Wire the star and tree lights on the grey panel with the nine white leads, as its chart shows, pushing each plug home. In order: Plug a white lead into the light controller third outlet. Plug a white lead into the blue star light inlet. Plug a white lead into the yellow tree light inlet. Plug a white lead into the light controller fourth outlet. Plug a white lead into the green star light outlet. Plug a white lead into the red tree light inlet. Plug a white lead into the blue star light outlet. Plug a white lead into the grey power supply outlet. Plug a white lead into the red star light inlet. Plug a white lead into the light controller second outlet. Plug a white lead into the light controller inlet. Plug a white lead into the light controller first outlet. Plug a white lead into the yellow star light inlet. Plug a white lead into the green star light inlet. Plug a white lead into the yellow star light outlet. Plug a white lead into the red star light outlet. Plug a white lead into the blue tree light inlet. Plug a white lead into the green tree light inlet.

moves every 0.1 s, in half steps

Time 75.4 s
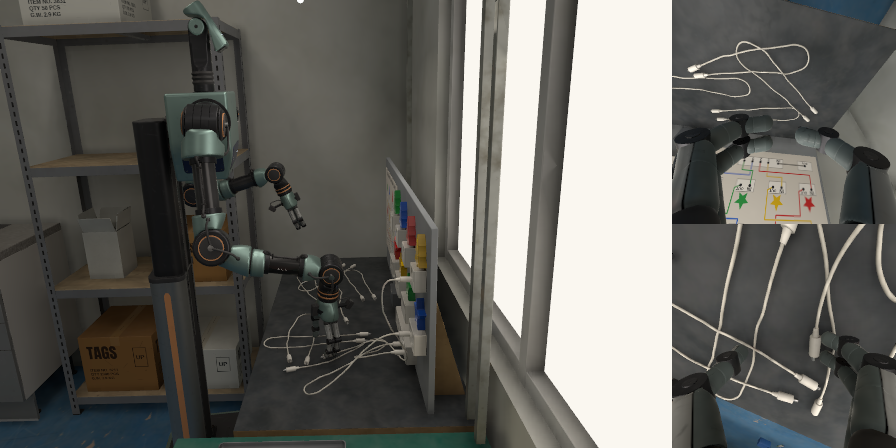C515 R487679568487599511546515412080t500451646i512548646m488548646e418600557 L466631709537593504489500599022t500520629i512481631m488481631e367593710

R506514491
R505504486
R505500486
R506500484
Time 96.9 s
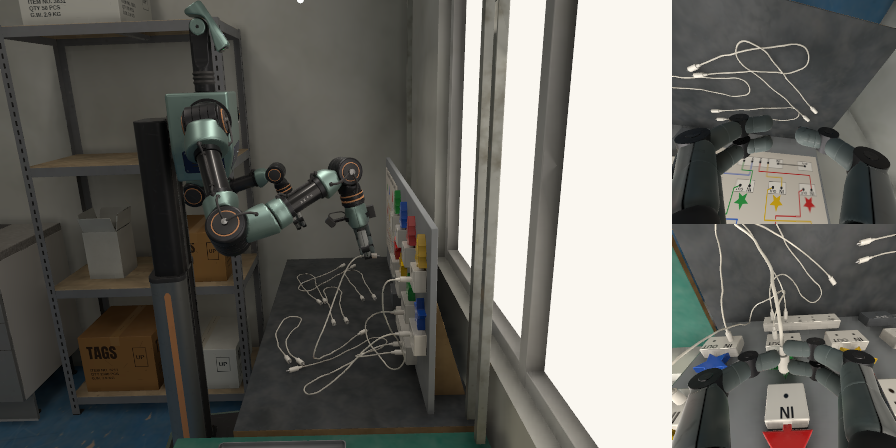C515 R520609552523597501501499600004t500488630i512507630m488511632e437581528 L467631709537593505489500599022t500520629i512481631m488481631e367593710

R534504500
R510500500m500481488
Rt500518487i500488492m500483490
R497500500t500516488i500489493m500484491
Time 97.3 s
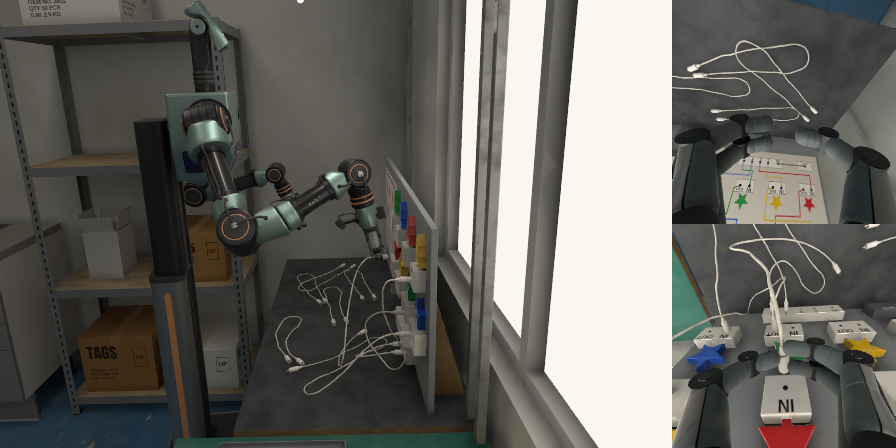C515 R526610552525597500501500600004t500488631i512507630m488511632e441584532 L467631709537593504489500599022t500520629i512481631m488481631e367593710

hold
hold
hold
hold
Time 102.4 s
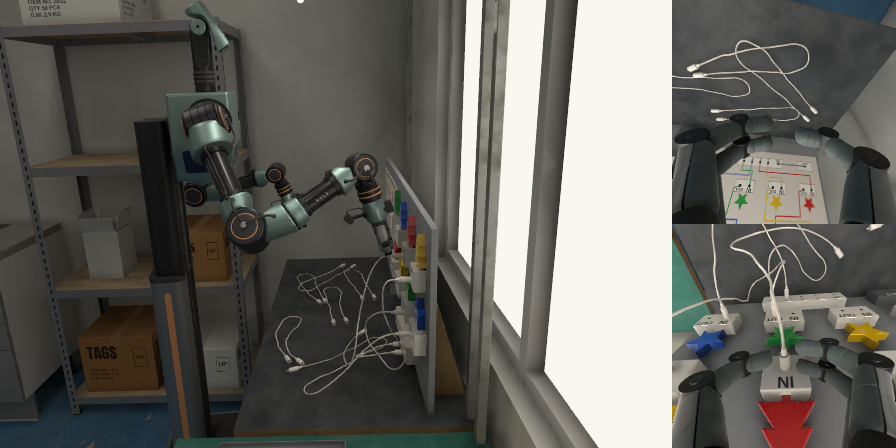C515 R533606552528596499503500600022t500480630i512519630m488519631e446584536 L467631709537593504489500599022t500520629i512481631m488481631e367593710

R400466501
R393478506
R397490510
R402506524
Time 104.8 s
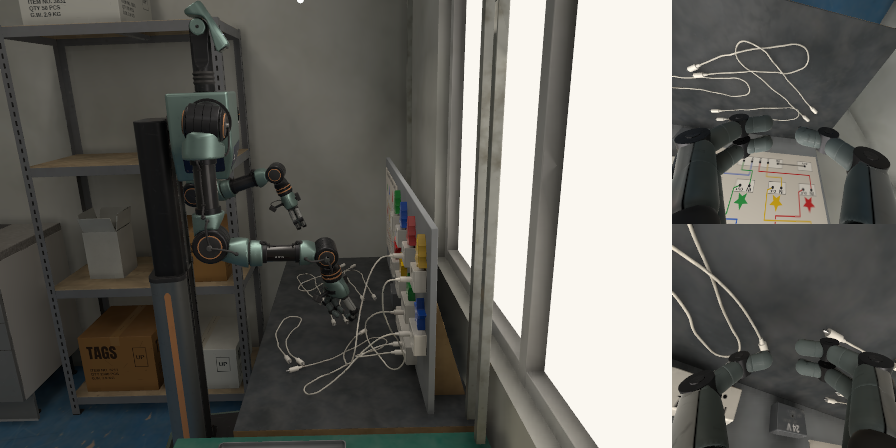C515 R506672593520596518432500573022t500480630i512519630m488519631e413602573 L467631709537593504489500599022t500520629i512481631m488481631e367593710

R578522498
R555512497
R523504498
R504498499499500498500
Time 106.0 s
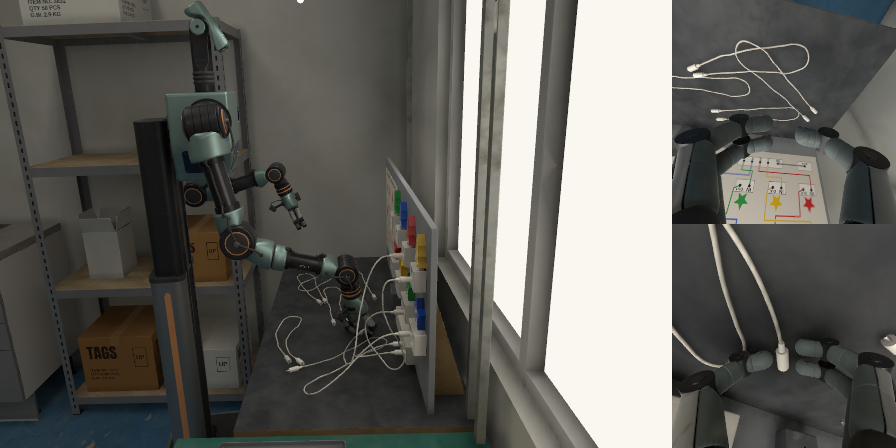C515 R515685592518597519428500569022t500480630i512519630m488519631e431601575 L467631709537593504489500599022t500520629i512481631m488481631e367593710

R497508500
hold
hold
Rt500504500i500498502m500495500
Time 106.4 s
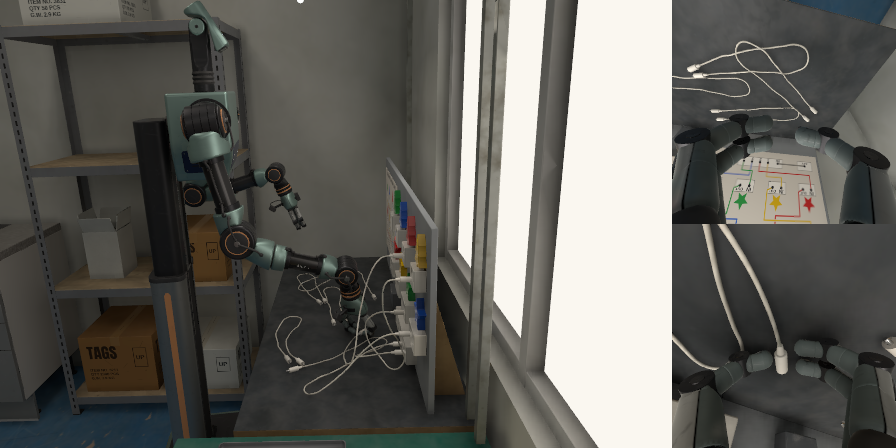C515 R515686592518597519428500569021t500480630i512518629m488519631e431601575 L466631709537593504489500599022t500520629i512481631m488481631e367593710

Rt500505500i500497502
Rm500495500
Rt500504500i500496502m500494500
Rt500503500i500496501m500495500
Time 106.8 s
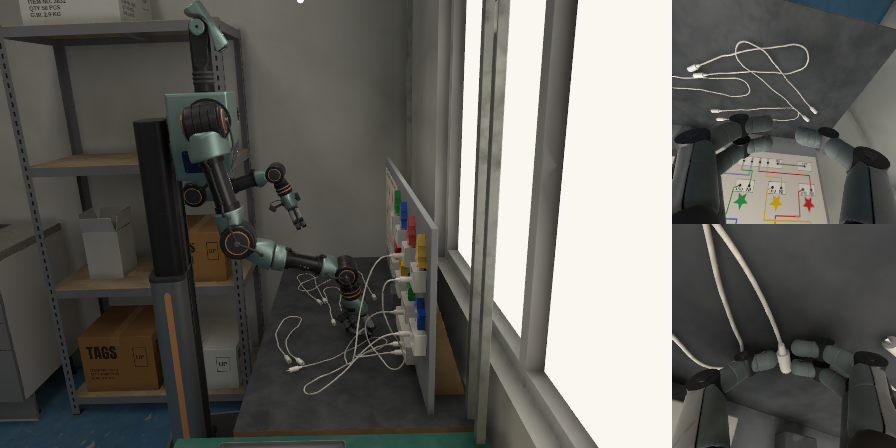C515 R515686593518597519428500569011t500485630i512514630m488513631e431601575 L466631709537593504489500599022t500520629i512481631m488481631e367593710

Rt500503500i500496501m500494500
Rt500498500i500496501m500500499
Ri500496501
Ri500496501
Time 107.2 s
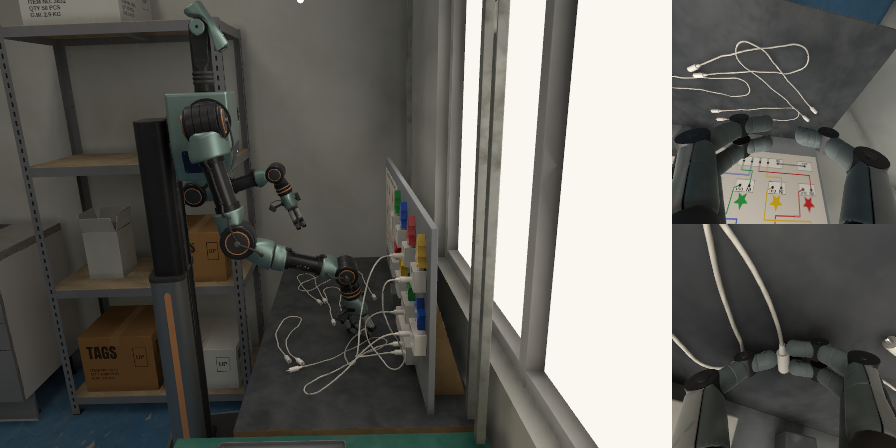C515 R515686593518597519428500569009t500484630i512510630m488512630e431601575 L467631709537593504489500599022t500520629i512481631m488481631e367593710

Ri500496501
Ri500496501
Ri500496501
Rt500506498i500499500m500497499
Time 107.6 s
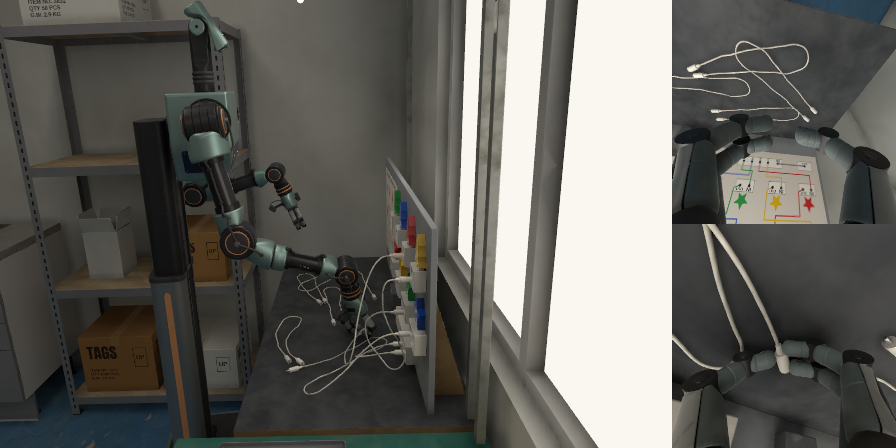C515 R515686593518597519428500569008t500483630i512506630m488512630e431601575 L466631709537593504489500599022t500520629i512481631m488481631e367593710

Rt500513492i500494496m500491495
Rt500520487i500489492m500486492
Rt500520486i500486491m500484490
R498500497
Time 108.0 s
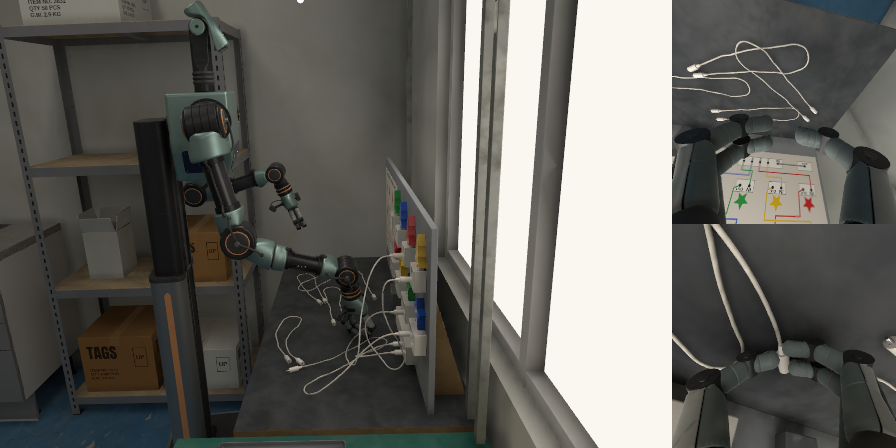C515 R516686592518597519428500569005t500487629i512507629m488511630e431601575 L467631709537593504489500599022t500520629i512481631m488481631e367593710

R496494498i500485491
R496484498m500483490
R499472498t500518487i500485491m500483491
R499462498t500515490i500488493m500486493
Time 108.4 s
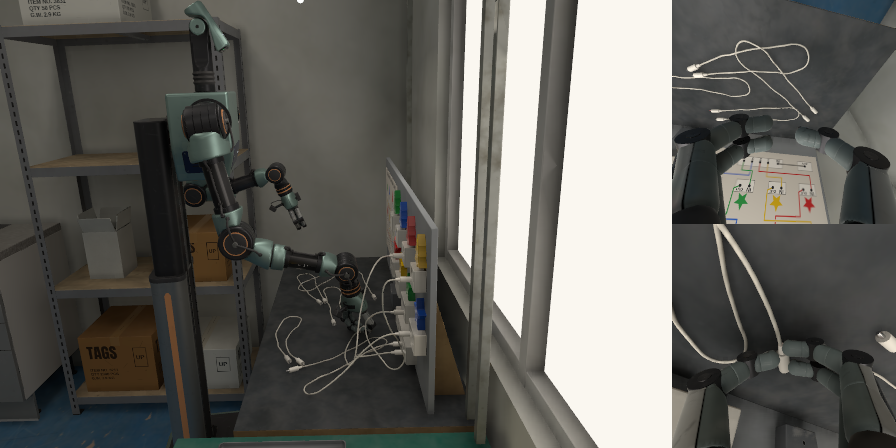C515 R515682592518597519428500569004t500487630i512506630m488511631e430601574 L467631709537593504489500599022t500520629i512481631m488481631e367593710

R499458498i500489494
R498460501i500488493
R497476500
hold
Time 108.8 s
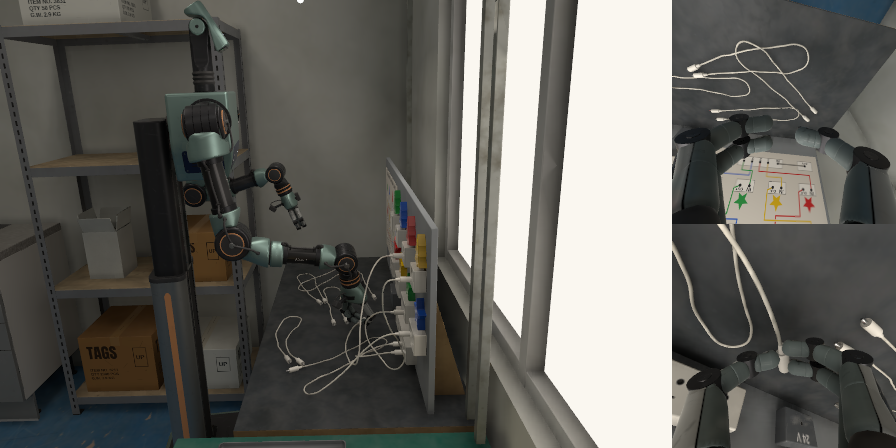C515 R515676592518597519428500569004t500487630i512506630m488511631e428601574 L467631709537593504489500599022t500520629i512481631m488481631e367593710

hold
hold
hold
hold
R500498500
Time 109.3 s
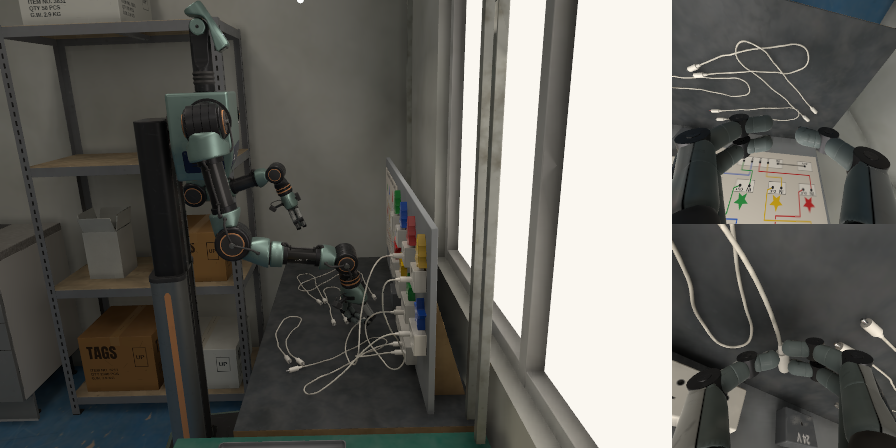C515 R515676592518597519428500569004t500487630i512506630m488511631e428601574 L467631709537593504489500599022t500520629i512481631m488481631e367593710

hold
hold
hold
hold
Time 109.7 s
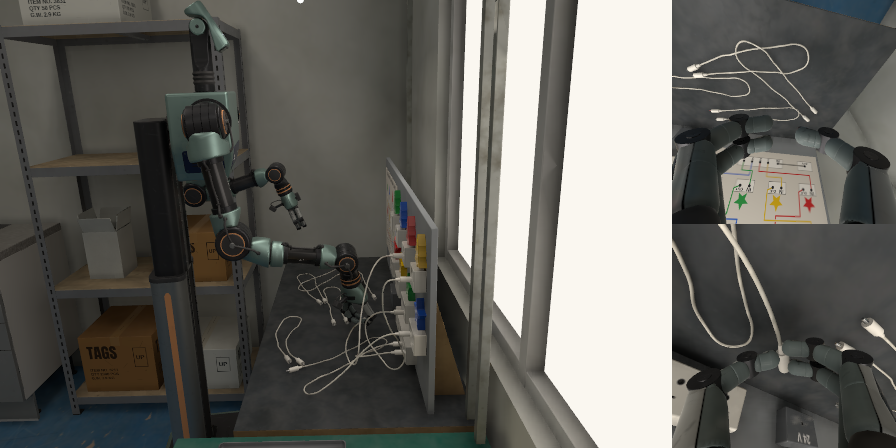C515 R516676592518597519428500569004t500487630i512506630m488511631e428601574 L467631709537593504489500599022t500520629i512481631m488481631e367593710

hold
hold
R467492499
R437486498500502500500
R408480492502512503500t500516489m500486492
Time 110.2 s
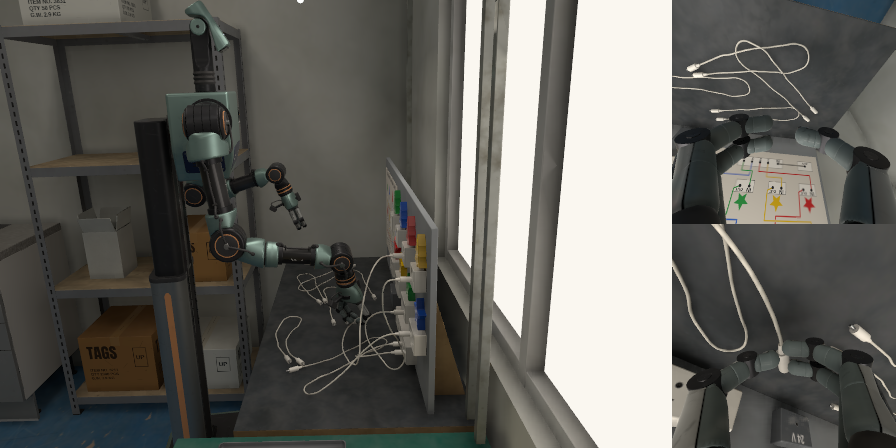C515 R512675592518597519428500569004t500487630i512506630m488511631e422602573 L467631709537593504489500599022t500520629i512481631m488481631e367593710

R400474481505524504500t500518487i500486491m500484490
R404470459507538507500t500520486i500485490m500483489
R416470435510546507500t500521485i500484490m500482489
R441470414513552508500
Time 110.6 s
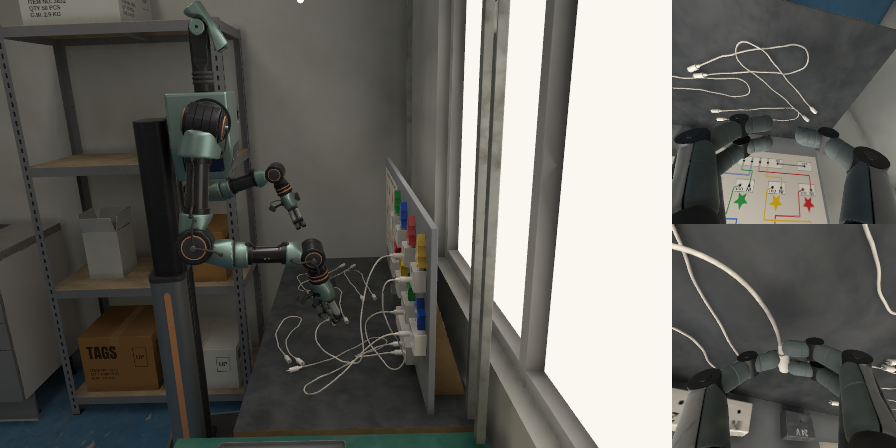C515 R491669585519596519447494584004t500487630i512506630m488511631e402600563 L466631709537593504489500599022t500520629i512481631m488481631e367593710

R457470403514554509500
R467470396514556509500t500519486i500485490m500483489
R470470393514554509500t500521484i500483489m500481488
R474470395512548513500
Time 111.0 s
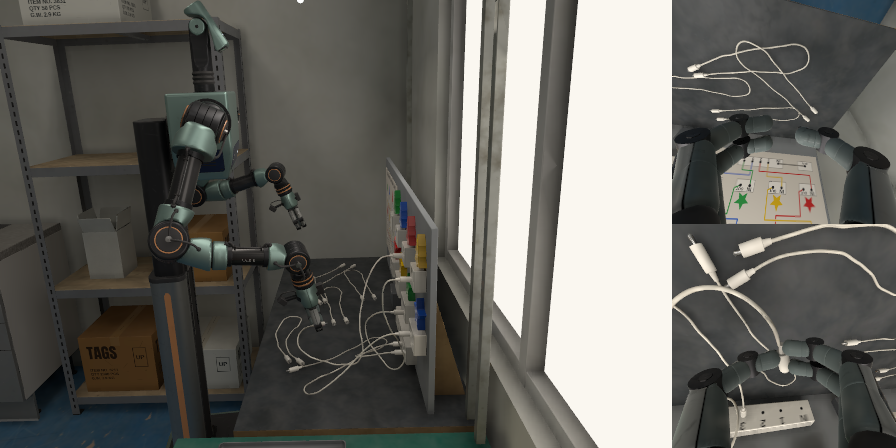C515 R483663564520596521483483597004t500488630i512507631m488511631e396587535 L467631709537593504489500599022t500520629i512481631m488481631e367593710

R476470394511540522500
R476470394508524531500
R478470395506510535500
R477470393504500539500t500518487i500485491m500483490
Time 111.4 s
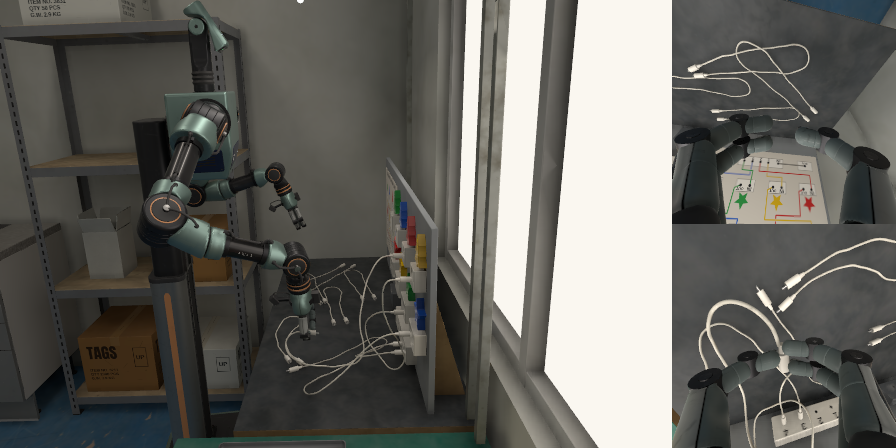C515 R478658543506597523506476597004t500488630i512506631m488511631e405567511 L466631709537593504489500599022t500520629i512481631m488481631e367593710

R477470393502494538500t500516489i500487492m500485492
R482468397504492529500t500517488m500485491
R490468397502494520500t500516489m500486492
R509470400
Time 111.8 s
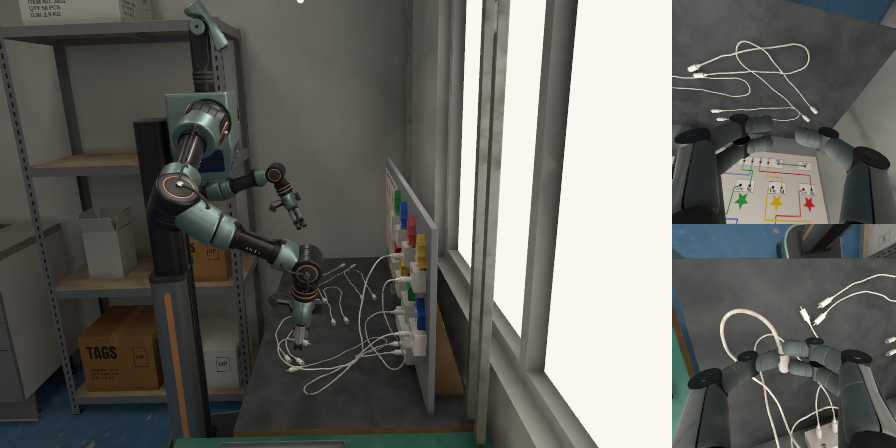C515 R474652521484595526507475597004t500487630i512506631m488511632e414556505 L467631709537593504489500599022t500520629i512481631m488481631e367593710

R534472404499498506500
R563478420498500501500t500517488m500485491
R583484438498500497500
R595486451497502490500t500519486i500485490m500483489
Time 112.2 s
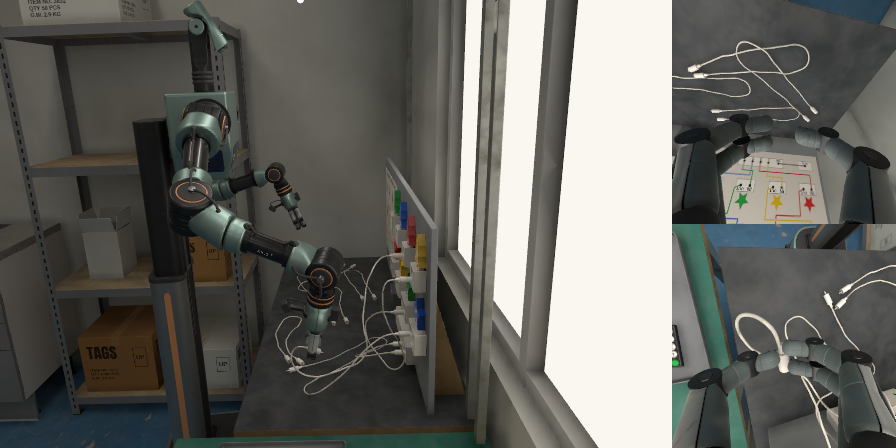C515 R485647503483595526507475597004t500487630i512506631m488511632e424563508 L466631708537593505489500599022t500520629i512481631m488481631e367593710

R598488459498504484500t500521484i500484489m500482488
R600490460497506475500i500483489m500481488
R600490460495508466500
R601490469494510460500
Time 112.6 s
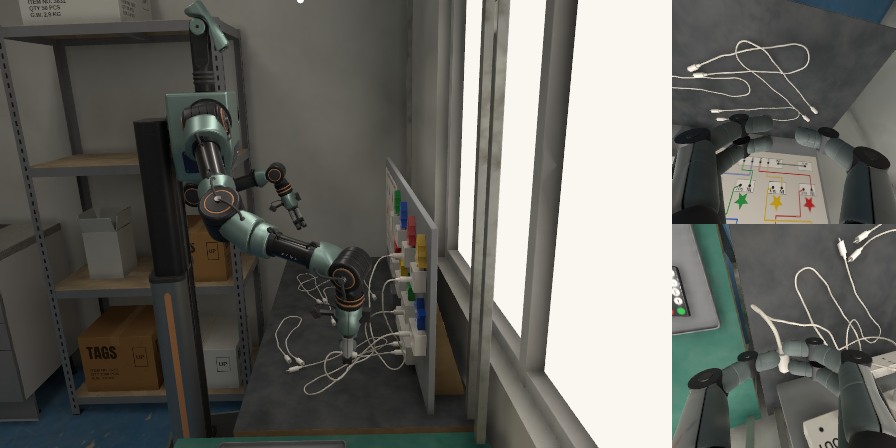C515 R505645494499597526507474596004t500487630i512506631m488511632e438567515 L467631709537593505489500599022t500520629i512481631m488481631e367593710

R599494488494510457500
R584502528494510465500
R561508564496508474500
R532512583497504485500
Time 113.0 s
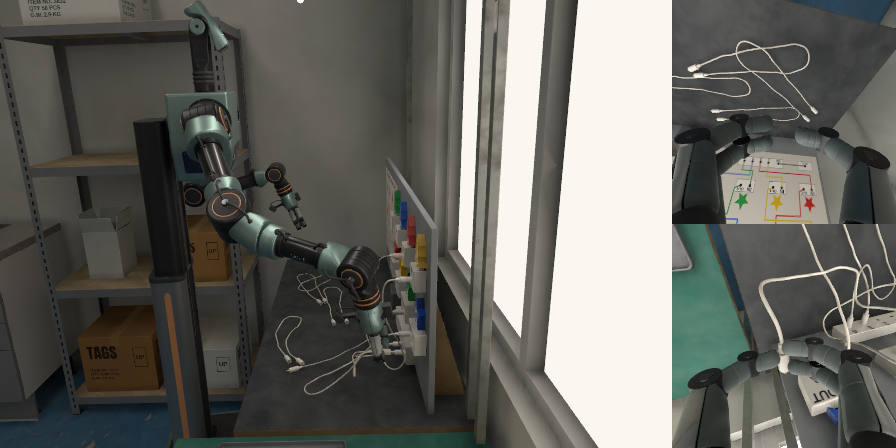C515 R523646497523595522507475597004t500487631i512506631m488511632e440570518 L467631708537593505489500599022t500520629i512481631m488481631e367593710

R510508569t500520485i500484489m500482489
R500504542500500497500t500517488i500487492m500485491
hold
hold
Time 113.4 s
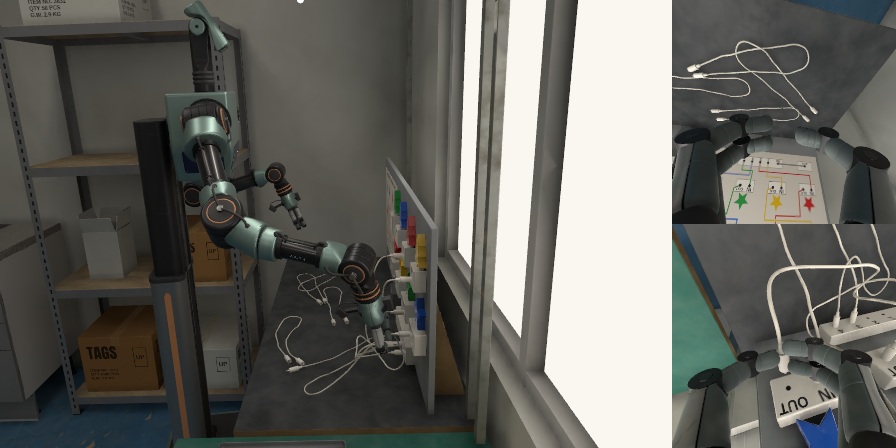C515 R525647507526594522507476597004t500487631i512506631m488511632e437573519 L467631709537593504489500599022t500520629i512481631m488481631e367593710

R498498501
hold
hold
hold
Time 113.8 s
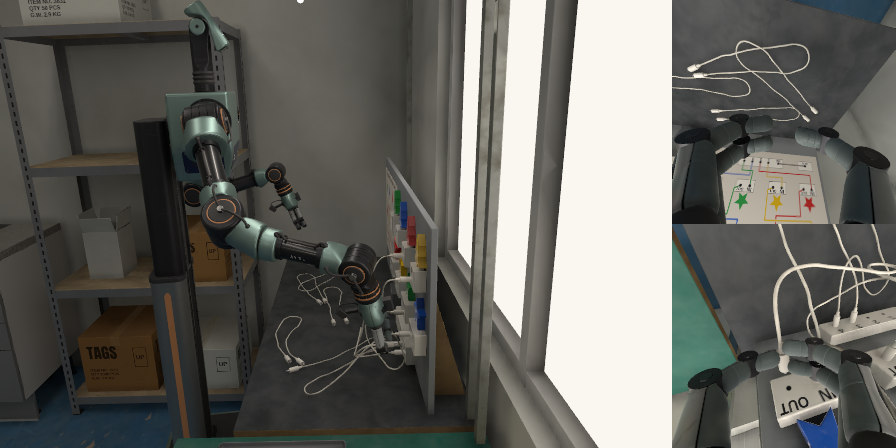C515 R525647507526594522507476597004t500487631i512506631m488511632e437573519 L467631709537593505489500599022t500520629i512481631m488481631e367593710

hold
R513496501
R527494503500500503500
R533492505
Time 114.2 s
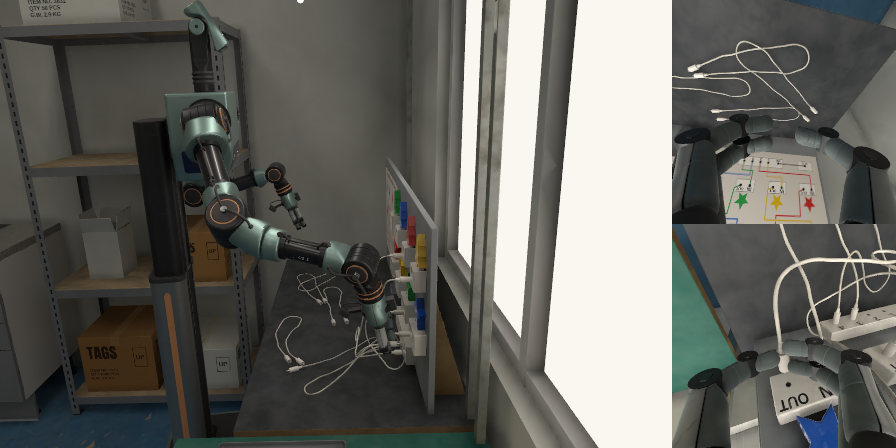C515 R528647506526594522507476597004t500487631i512506631m488511632e440573521 L466631709537593505489500599022t500520629i512481631m488481631e367593710

R528494505
R518496502
R513496501499500498500
R510496500
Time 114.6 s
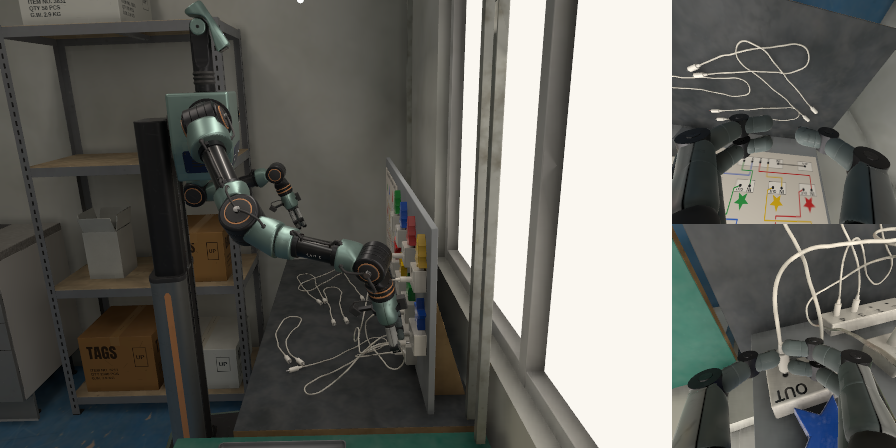C515 R533646507525594522507476597004t500487631i512506631m488511632e446573524 L467631709537593504489500599022t500520629i512481631m488481631e367593710

R508496501
R511496502
R514494502
R516494501
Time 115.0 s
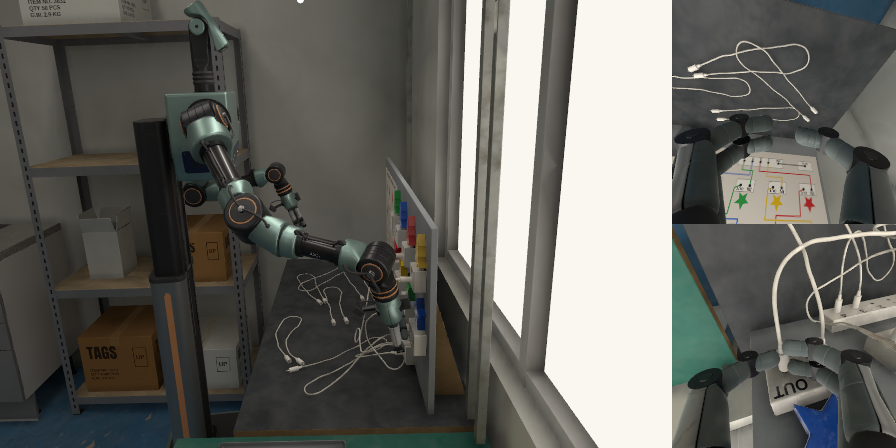C515 R534646507525594522507476597004t500487631i512506631m488511632e449573525 L467631709537593505489500599022t500520629i512481631m488481631e367593710

R518494502t500519486i500485490m500483490
R518492502t500521484i500483489m500482488
R518492502t500522483i500483488m500481487
hold
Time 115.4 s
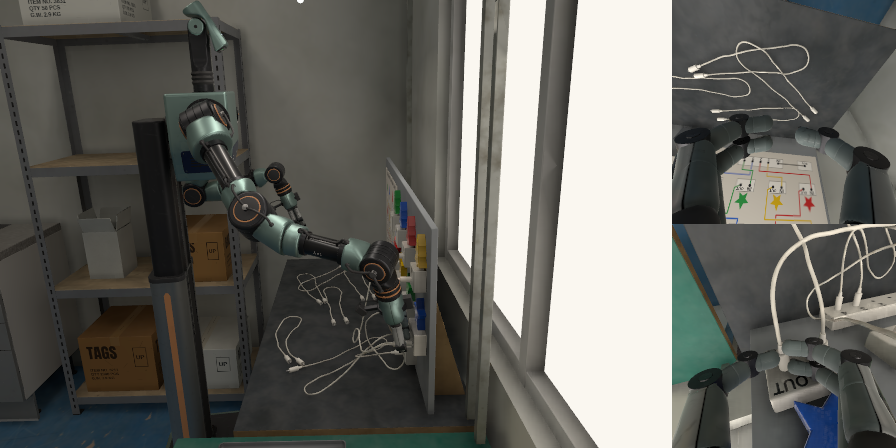C515 R536646506524595522508476597004t500487631i512506631m488511632e452572527 L466631709538593504489500599022t500520629i512481631m488481631e367593710

hold
R511492502
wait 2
R506494501
R498496501
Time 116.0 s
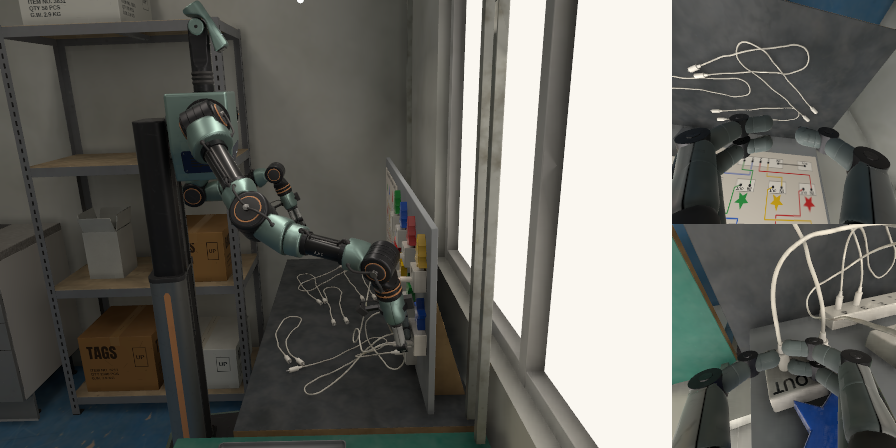C515 R536646506525594522508476597004t500487631i512506631m488511632e452572527 L466631709537593504489500599022t500520629i512481631m488481631e367593710

R494498502
R492498503
R492498503t500519486i500485490m500483490
Rt500518487i500486491m500485490
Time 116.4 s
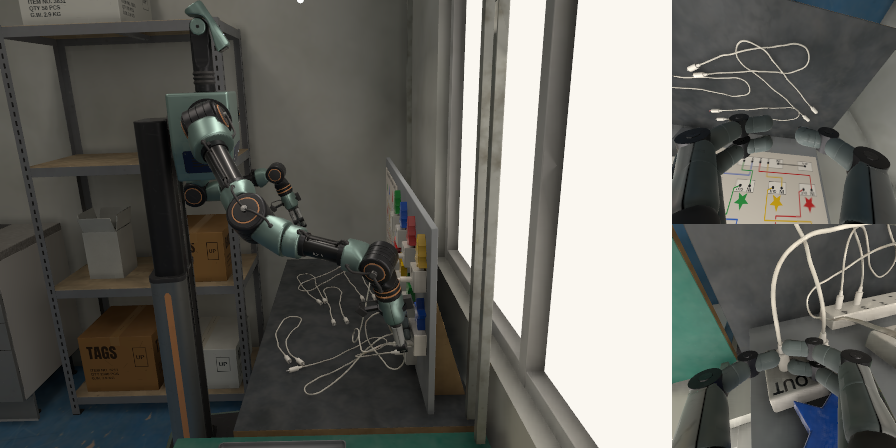C515 R536646506525594521507476597004t500487631i512506631m488511632e450573526 L467631709537593505489500599022t500520629i512481631m488481631e367593710

Rt500519486i500485490m500483490
Rt500521484i500483489m500482488
Rt500522483i500483488m500481487
R496498501
R497496502
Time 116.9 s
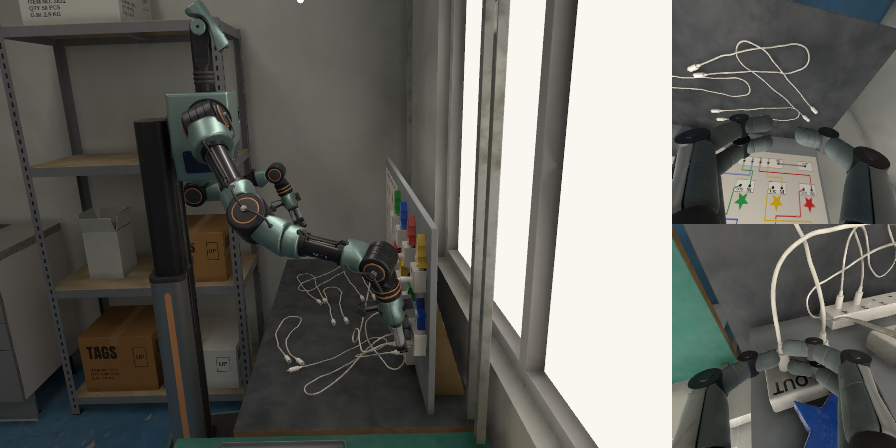C515 R536646506525594522507476597004t500487631i512506631m488511632e450573526 L467631709537593505489500599022t500520629i512481631m488481631e367593710

R498496501t500516488i500490492m500487491
Rt500503496i500503497m500499496
Rt500494498i500512499m500507498
Rt500492499i500513500m500508499
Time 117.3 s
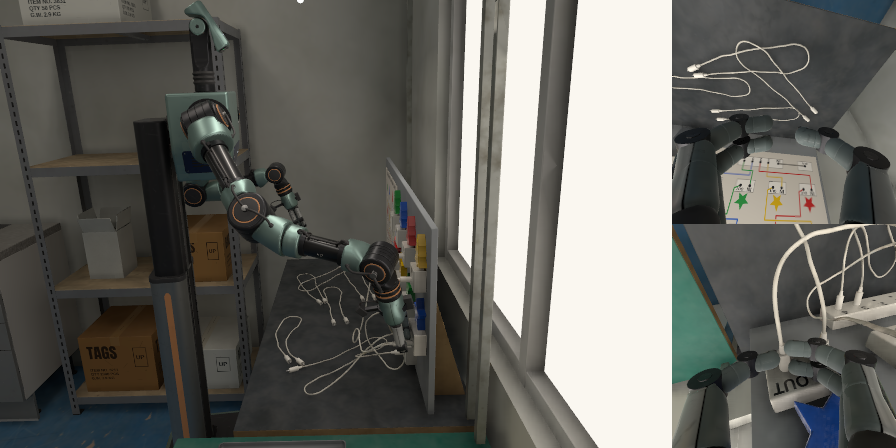C515 R536647506525594522507476597007t500487629i512510630m488512630e451573526 L467631709537593505489500599022t500520629i512481631m488481631e367593710

Rt500491500i500512501m500509500
R497496502t500496501i500505501m500504501
Ri500501500
hold
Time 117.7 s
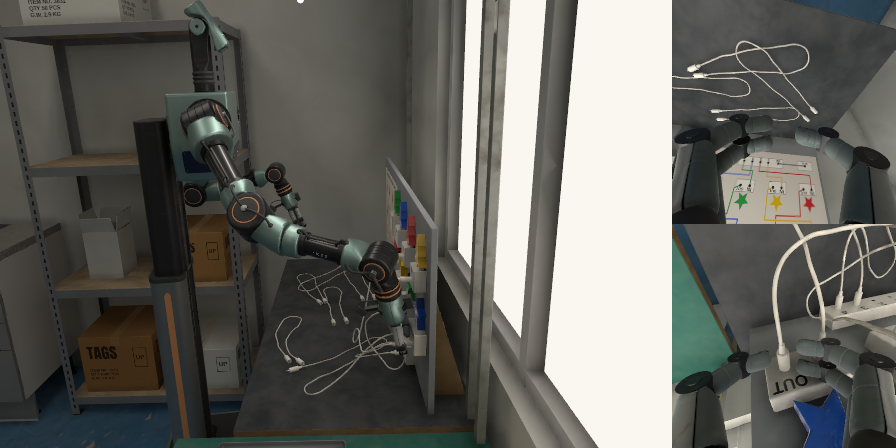C515 R536646506525594522507476597023t500479630i512520631m488519631e450573526 L467631709537593504489500599022t500520629i512481631m488481631e367593710

Rt500501500
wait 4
R497496502
hold
hold
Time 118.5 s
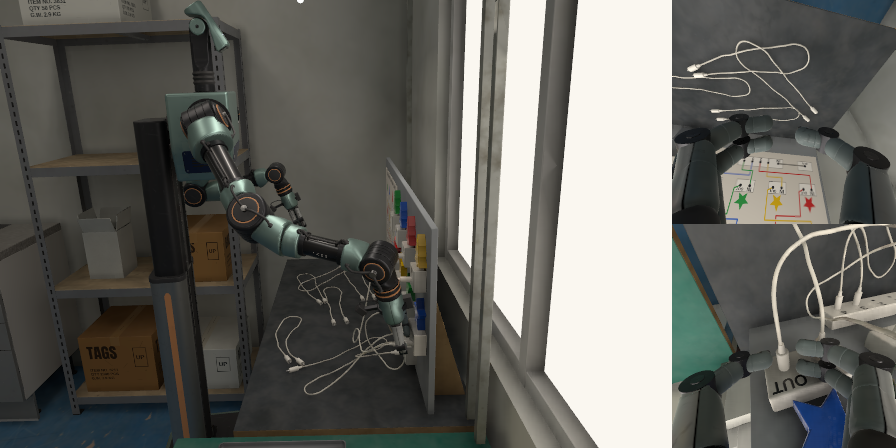C515 R536646507525594522507476597022t500480630i512519630m488519631e450573526 L467631709537593504489500599022t500520629i512481631m488481631e367593710

hold
R486480488
R475462469
R472458434498498501500
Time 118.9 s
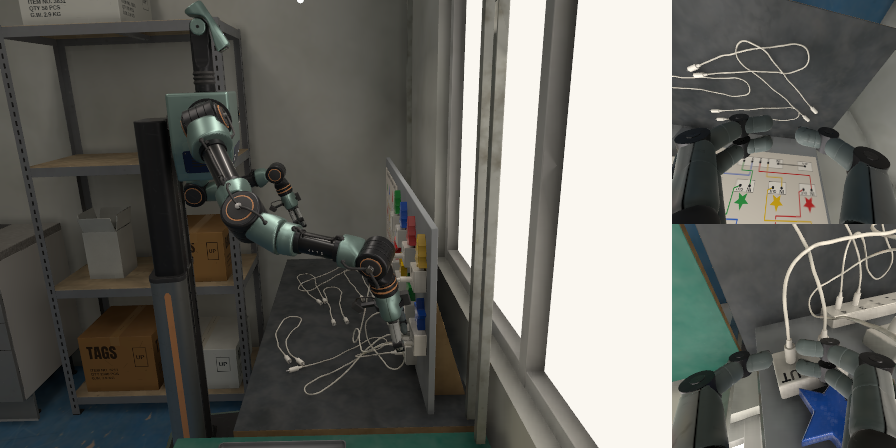C515 R533642502525594521507476597022t500480630i512519630m488519631e447571523 L467631709537593504489500599022t500520629i512481631m488481631e367593710

R473464411497496502500
R453468411494492509500
R425474431491490519500
R403478461489486530500
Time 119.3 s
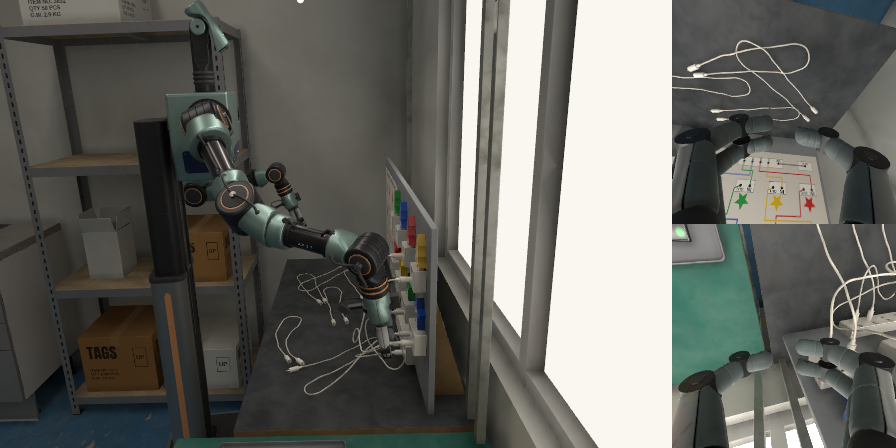C515 R522637486515597518504481598022t500480630i512519630m488519631e447564517 L467631708537593504489500599022t500520629i512481631m488481631e367593710

R393480491489484535500
R389482521487486537500
R397486545488488531500
R417488572490488520500
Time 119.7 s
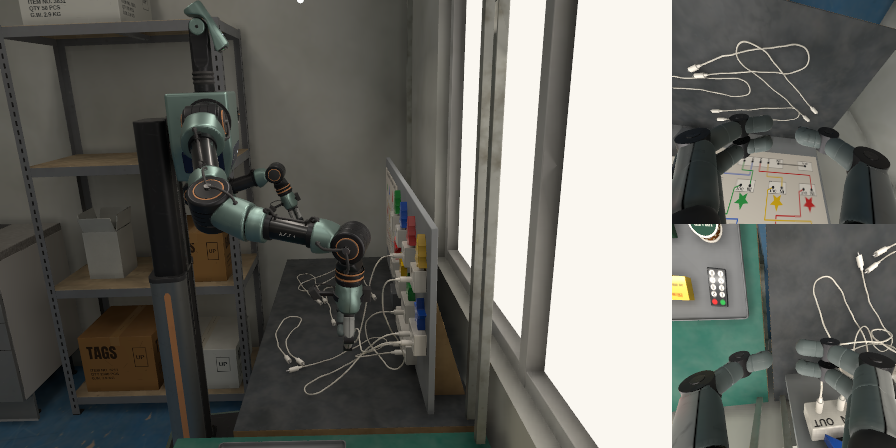C515 R500634491491599510497490599022t500480630i512519630m488519631e433560509 L466631709537593504489500599022t500520629i512481631m488481631e367593710

R439490593489490508500
R457494612491492501500
R469494621493492497500
R477494625495494494500
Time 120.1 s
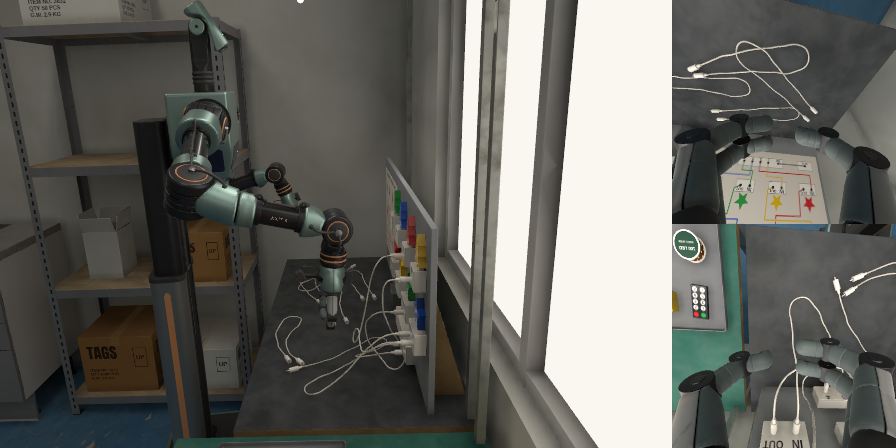C515 R492633512490600502491497600022t500480630i512519630m488519631e423551503 L467631709537593505489500599022t500520629i512481631m488481631e367593710

R478494627495494494500
R478496624496496495500
R479496618
R479494618501500494500
